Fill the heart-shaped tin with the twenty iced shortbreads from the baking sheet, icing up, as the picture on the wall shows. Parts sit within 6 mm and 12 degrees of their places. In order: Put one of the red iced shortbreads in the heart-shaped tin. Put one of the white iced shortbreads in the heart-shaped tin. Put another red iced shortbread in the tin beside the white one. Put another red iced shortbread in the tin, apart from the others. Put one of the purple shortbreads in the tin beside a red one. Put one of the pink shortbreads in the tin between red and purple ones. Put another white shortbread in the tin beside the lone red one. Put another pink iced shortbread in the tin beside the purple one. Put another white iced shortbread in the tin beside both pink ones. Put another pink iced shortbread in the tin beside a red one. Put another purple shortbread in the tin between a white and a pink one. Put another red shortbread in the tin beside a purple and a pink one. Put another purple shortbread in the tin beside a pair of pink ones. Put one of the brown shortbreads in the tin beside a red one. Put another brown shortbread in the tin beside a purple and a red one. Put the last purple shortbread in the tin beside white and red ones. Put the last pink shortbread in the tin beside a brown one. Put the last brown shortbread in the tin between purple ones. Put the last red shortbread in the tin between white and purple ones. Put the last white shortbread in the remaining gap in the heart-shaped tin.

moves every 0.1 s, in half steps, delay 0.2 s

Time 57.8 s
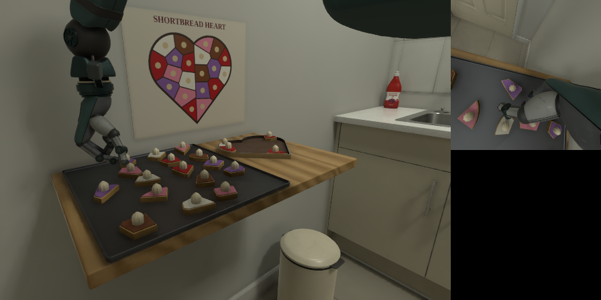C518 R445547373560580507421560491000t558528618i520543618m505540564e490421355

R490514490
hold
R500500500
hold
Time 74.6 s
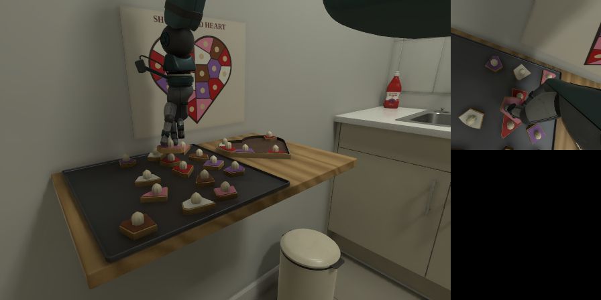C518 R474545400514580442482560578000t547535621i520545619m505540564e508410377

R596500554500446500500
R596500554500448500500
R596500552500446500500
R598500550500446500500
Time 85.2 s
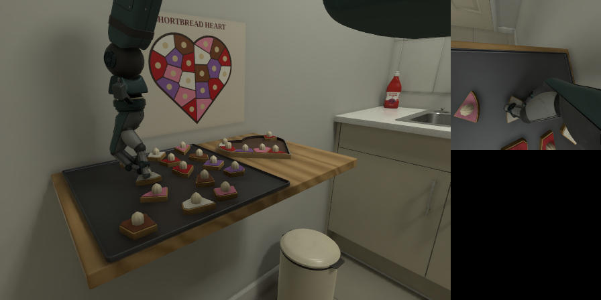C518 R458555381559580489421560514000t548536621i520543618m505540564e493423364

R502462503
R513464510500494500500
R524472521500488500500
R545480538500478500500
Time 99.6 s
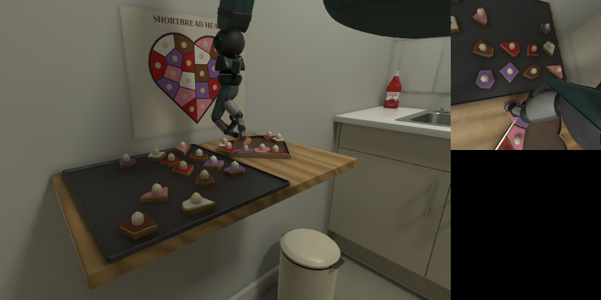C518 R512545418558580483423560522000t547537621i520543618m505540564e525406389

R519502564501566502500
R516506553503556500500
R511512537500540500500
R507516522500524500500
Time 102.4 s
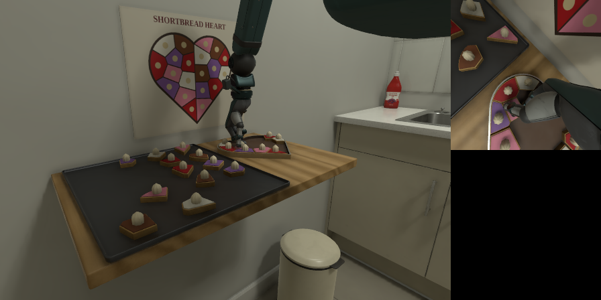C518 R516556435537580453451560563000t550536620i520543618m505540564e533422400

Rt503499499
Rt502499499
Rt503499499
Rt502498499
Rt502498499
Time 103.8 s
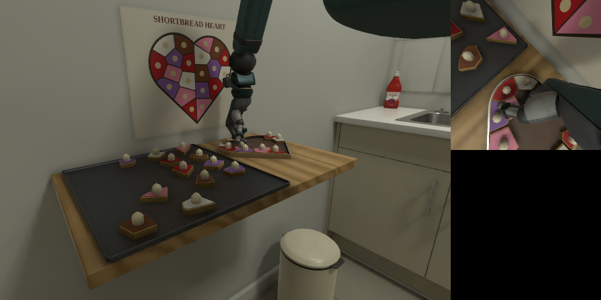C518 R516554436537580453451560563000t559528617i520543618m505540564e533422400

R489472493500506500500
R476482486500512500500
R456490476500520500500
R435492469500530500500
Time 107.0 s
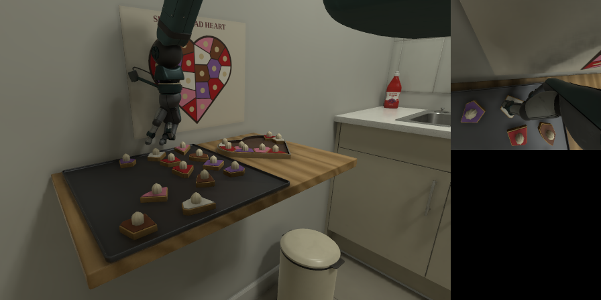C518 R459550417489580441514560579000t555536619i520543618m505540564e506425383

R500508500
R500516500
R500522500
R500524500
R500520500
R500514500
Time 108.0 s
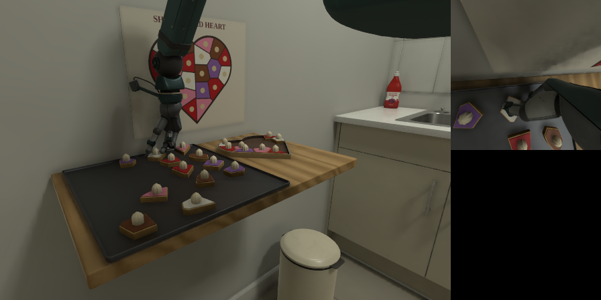C518 R459556417489580441514560579000t555535619i520542617m505540564e506430384

hold
Rt496501501
Rt496502501
Rt496503501
Rt496502501
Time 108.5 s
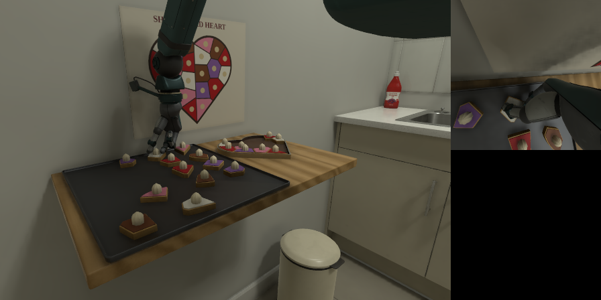C518 R459556417489580441514560579000t551533620i520542617m505540564e506430384

Rt496502501
Rt496501501
Rt497500501
hold
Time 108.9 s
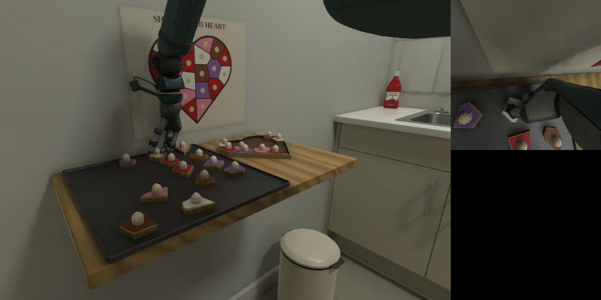C518 R459556417489580441514560579000t548535621i520543617m505540564e506430384

Rt497501501
R500502500t497502500
hold
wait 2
R500498500
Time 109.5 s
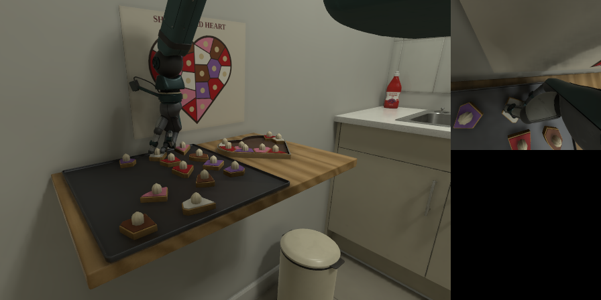C518 R459556417489580441514560579000t547535622i520543617m505540564e506430384

R500494500
R500486500
R500478500
R501468502
R504462502500502500500
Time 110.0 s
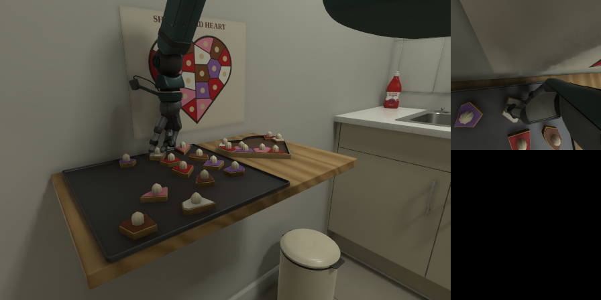C518 R459555417489580441514560579000t547535622i520544618m505540564e506429384

R517464502499508498500
R535470506499516498500
R563480512500528500500
R589488517500538500500
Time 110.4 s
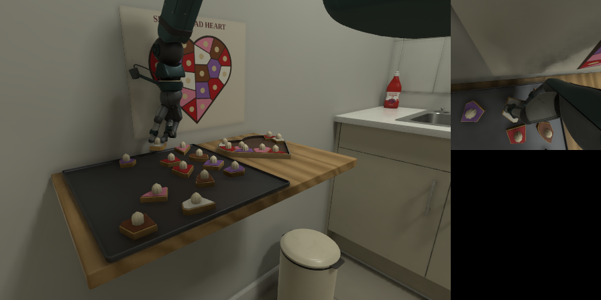C518 R460548417488580441516560578000t547535622i520544618m505540564e507423383

R612494519500548500500
R626498521500556500500
R631500522500558500500
R630500520499558498500
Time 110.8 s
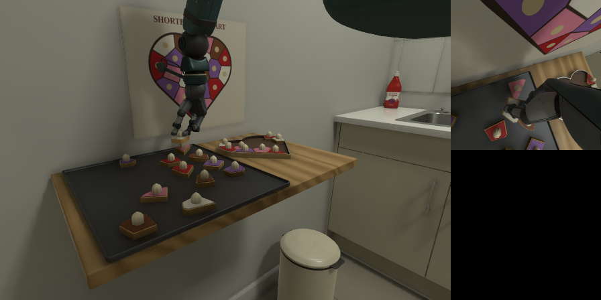C518 R477545420472580447536560571000t547535622i520544618m505540564e516413387

R628500521499558498500
R626500521500558500500
R613502518500552500500
R594506516500544500500
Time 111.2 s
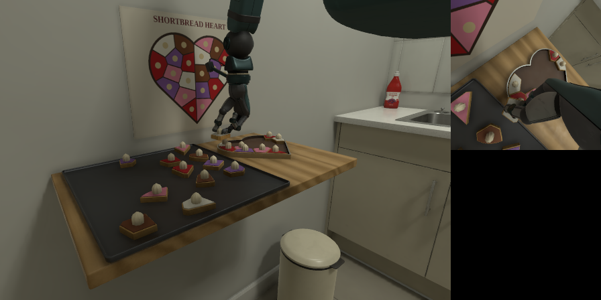C518 R501545425455580461560560552000t547535622i520544618m505540564e531406393

R565514512500530500500
R541516506500518500500
R518512504
R504504502500502500500
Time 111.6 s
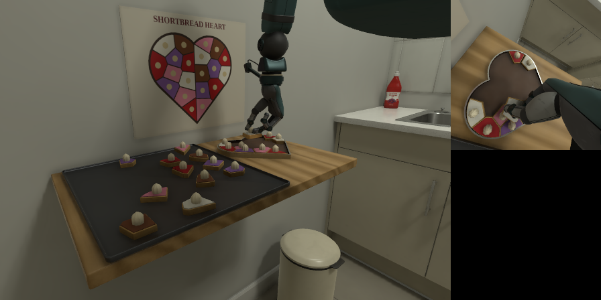C518 R525546430443580480575560526000t547535622i520544618m505540564e544405397

hold
hold
hold
R500502500500508500500
R499504498500516500500
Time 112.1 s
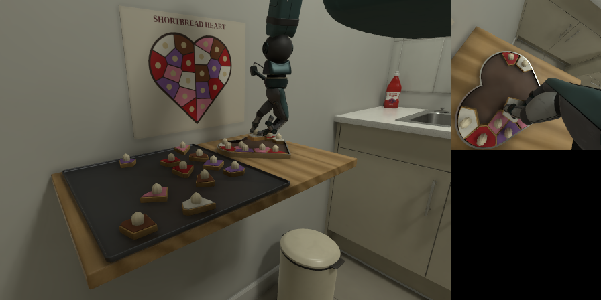C518 R527548430442580482576560523000t547535622i520544618m505540564e545406398

R498506497500520500500
R498510497500518500500
R499518498500512500500
R499524498
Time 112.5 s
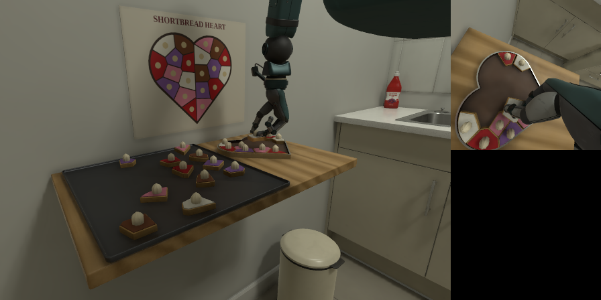C518 R527548430441580488578560516000t547535622i520544618m505540564e544407398

R500526500
R500522500
R500516497
R499512496
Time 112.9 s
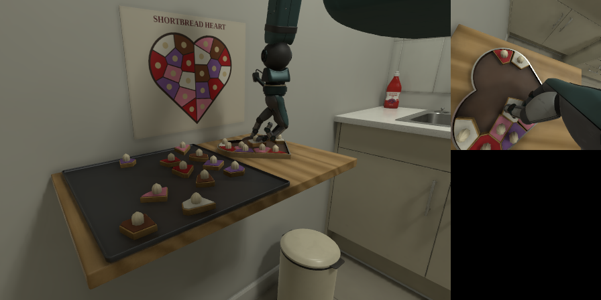C518 R526553430440580491579560512000t547535622i520544618m505540564e543410400

R499510496
hold
R500502500
hold
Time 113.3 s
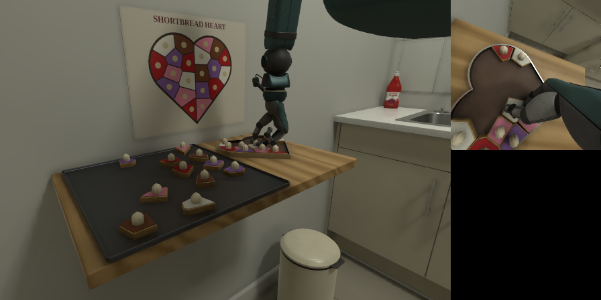C518 R526556429440580491579560512000t547535622i520544618m505540564e543413401

hold
Rt502499499
Rt503499499i500499500
hold
Rt503499499
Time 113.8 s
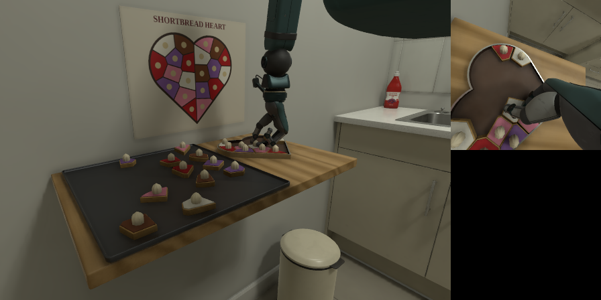C518 R526556429440580491579560512000t548534621i520543617m505540564e543413401

hold
Rt502499499i500501500
Rt500499500
Rt500499500
Rt500498500
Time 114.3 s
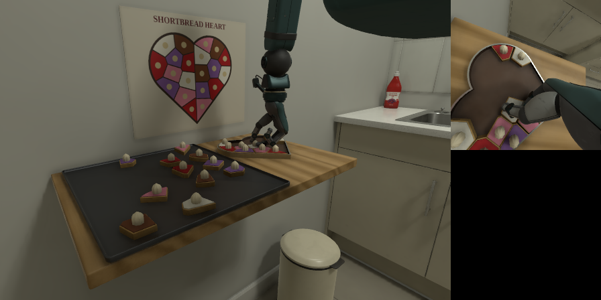C518 R526556429440580491579560512000t552533620i520543617m505540564e543413401

Ri500499500
Rt501498500
hold
Rt507496498i500501500
R502498499t506497498
R500494497
R500486497t501499500
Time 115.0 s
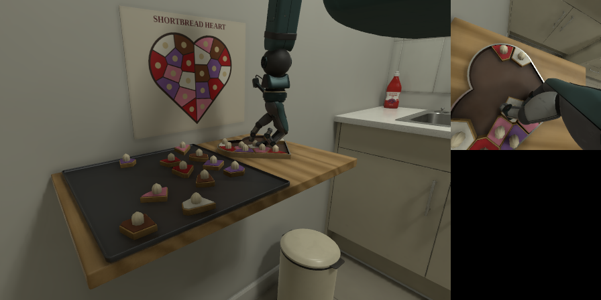C518 R526556429440580491579560512000t556529619i520543617m505540564e543413401

R500480497
R502472499
R498468501
R487474500499502498500
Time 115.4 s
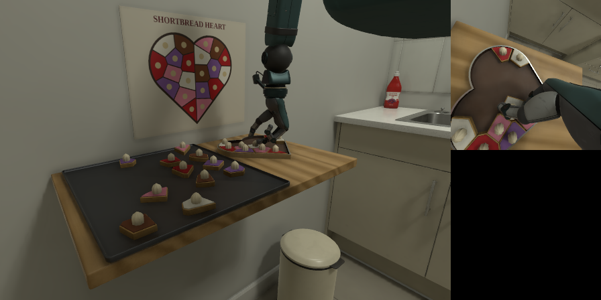C518 R526553429440580491579560512000t558527618i520543617m505540564e543411400

R470482498500506500500
R448488495500510500500
R429492494500514500500
R409496495500518500500
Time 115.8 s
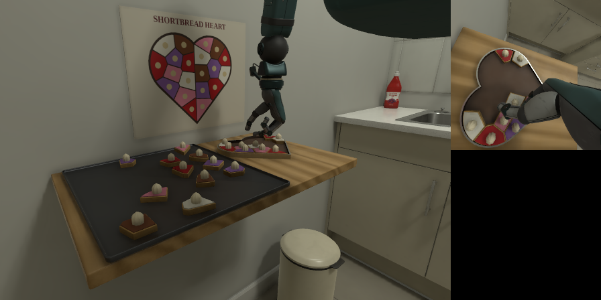C518 R522548429440580493579560509000t558527618i520543617m505540564e542406397

R399498495500522500500
R395500493500522500500
R395500493500522500500
R394500494500522500500
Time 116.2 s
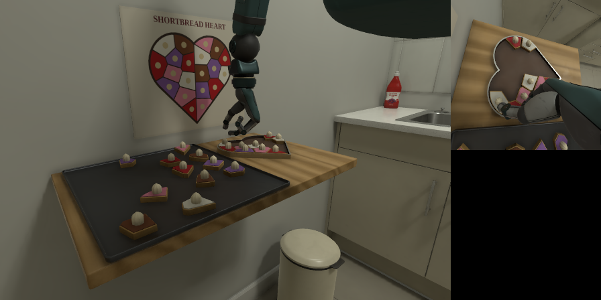C518 R502547428440580501580560498000t558527618i520543617m505540564e530407392

R395500493500522500500
R408504493500520500500
R422506495500516500500
R448514498500512500500
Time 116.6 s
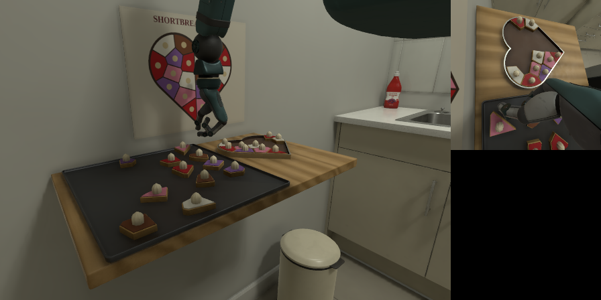C518 R483547427441580510579560486000t558527618i520543617m505540564e518412387

R466518499
R484512500501502502500
hold
hold
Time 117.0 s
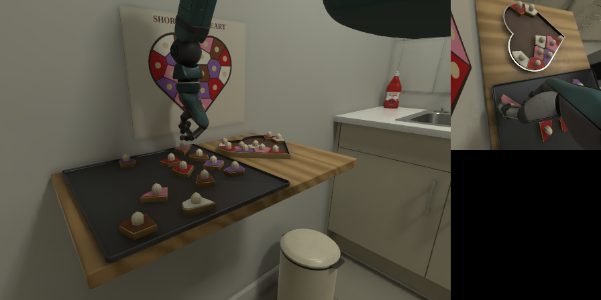C518 R469550426442580515577560479000t558527618i520543617m505540564e511418384

hold
Rt501483499
Rt499499500
Rt497513501
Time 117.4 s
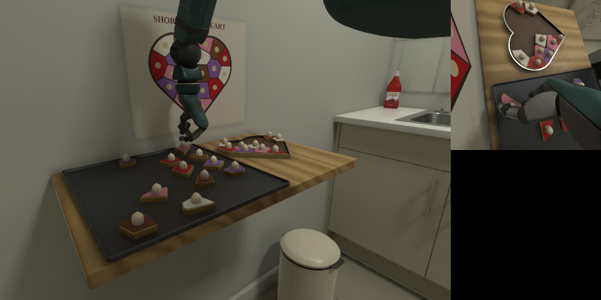C518 R470550426442580516577560479000t558527618i520543617m505540564e511418384

Rt497518501
hold
Rt499504500
hold
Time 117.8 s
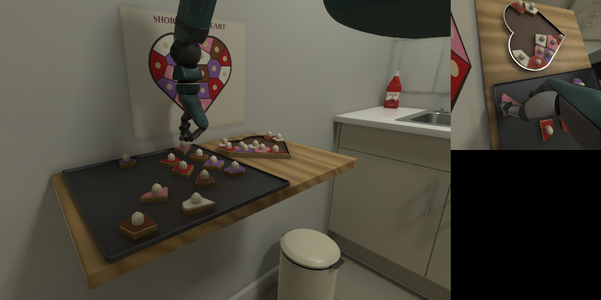C518 R470550426442580516577560479000t556532619i520543617m505540564e511418384

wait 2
R500508500t500498500
R500516500
R498522501
R500524500t500499500
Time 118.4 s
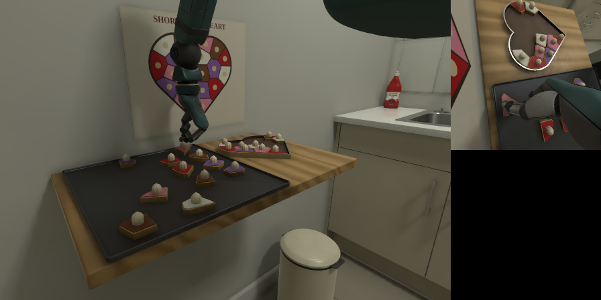C518 R470551426442580516577560479000t555535619i520543617m505540564e510418384

R502522499
R500514500
hold
R500502500
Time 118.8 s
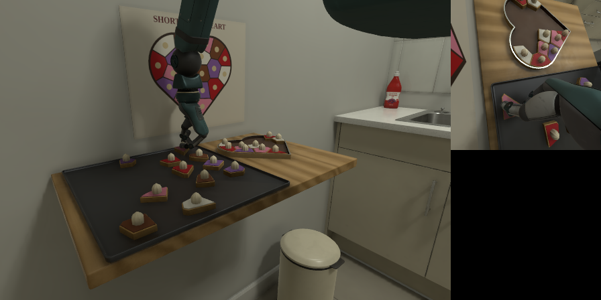C518 R469556426442580516577560479000t555534619i520543617m505540564e510422385

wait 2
Rt496499501i500499500
Rt496498502
Rt496500501
Rt496501501i500501501
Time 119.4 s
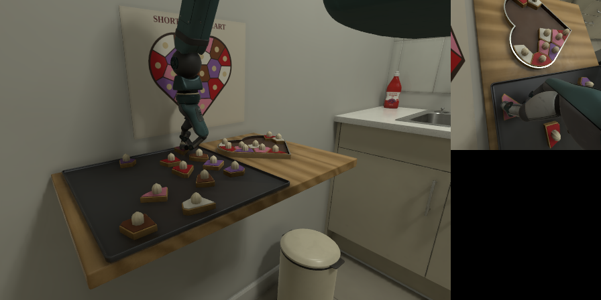C518 R469557426442580516577560479000t555534619i520543617m505540564e509423385

Rt496501501
Rt496501501
Rt496501501
Rt496502500i500501500
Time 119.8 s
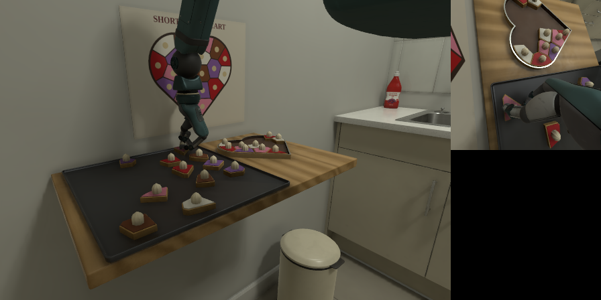C518 R469557426442580516577560479000t549534621i520543618m505540564e509423385

Rt497504500
Rt497504500
Rt497503500
hold
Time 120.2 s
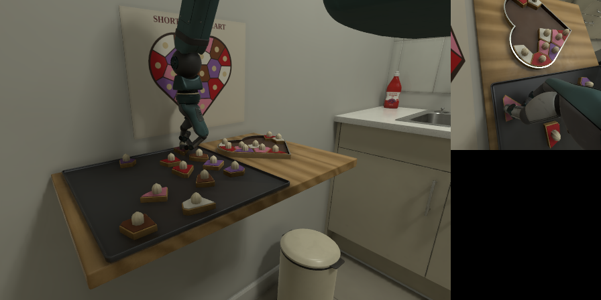C518 R469556426442580516577560479000t547535622i520544618m505540564e509423385

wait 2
R500500500500502500500
R500498500
R500494500
R501484502
R501476502
R500468500
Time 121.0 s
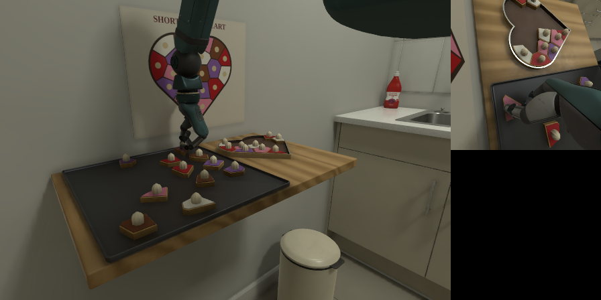C518 R469556426442580516577560479000t547535621i520544618m505540564e510423385

R502462499
R514466499
R530472499
R554480498
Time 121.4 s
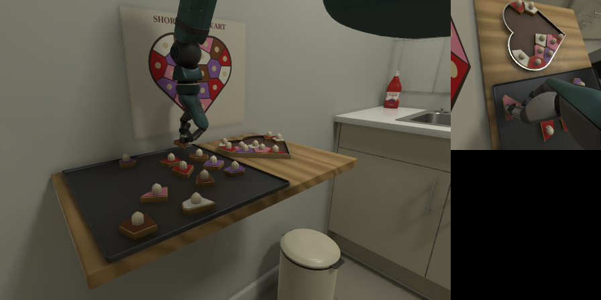C518 R470550426442580516577560479000t547535621i520545618m505540564e511417384

R576488494
R596494493
R608498495499498498500
R612498494
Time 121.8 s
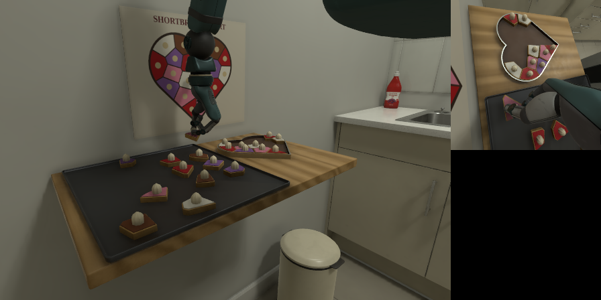C518 R481545425442580516577560479000t547535621i520545618m505540564e516410385

R613500492
R613500492500500500500
R613500492
R613500492
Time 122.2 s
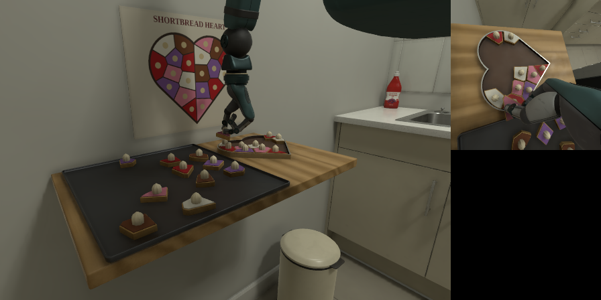C518 R504545424442580515577560479000t547535621i520545618m505540564e528404389

R609500493
R596502493
R582506494
R558512496
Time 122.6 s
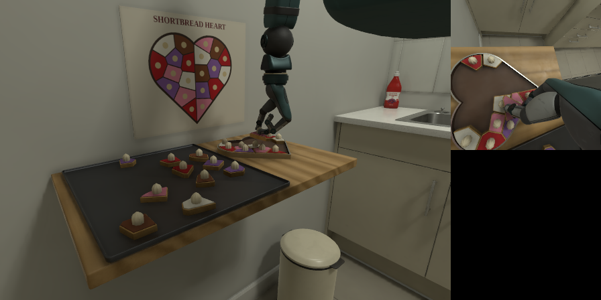C518 R529545422442580515577560479000t547535621i520545618m505540564e543400394

R536516497
R517512499
hold
hold
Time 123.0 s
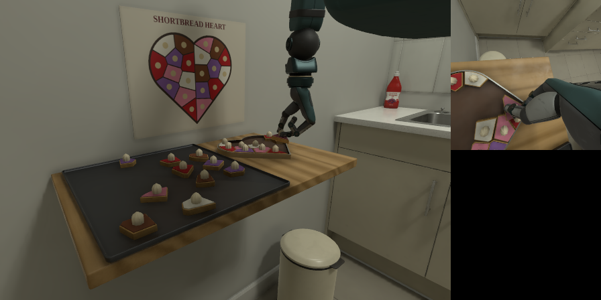C518 R542547421442580515577560479000t547535621i520545618m505540564e553402397

hold
R496506498500506500500
R494514499500512500500
R494522499500510500500
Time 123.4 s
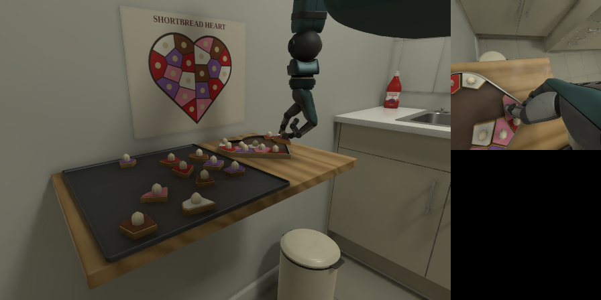C518 R543548421442580516577560479000t547535621i520545618m505540564e553402397

R497526500
R500524500
R502522499
R503516498
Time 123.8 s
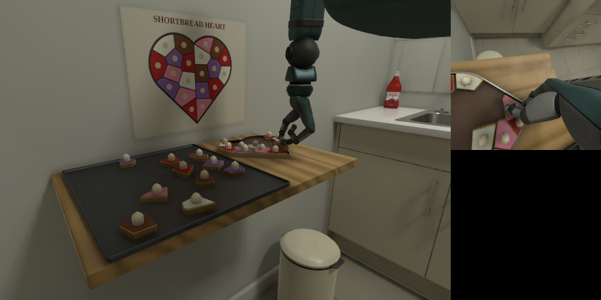C518 R542552421443580519576560474000t547535621i520545618m505540564e552406399

R502512496
R500508497
R500506497
hold
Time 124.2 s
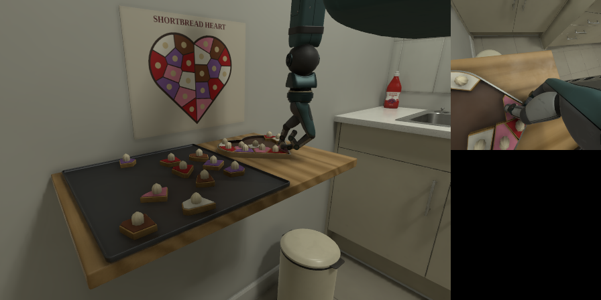C518 R542556421443580519576560475000t547535621i520545618m505540564e552409401

hold
hold
Rt503499499i500499500
hold
Rt503499499
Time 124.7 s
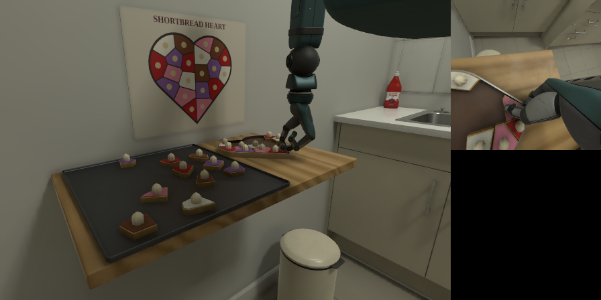C518 R542556421443580519576560475000t547535621i520544618m505540564e551410401

Rt503499498i500498499
Ri500499500
Rt501498500
Rt501496501
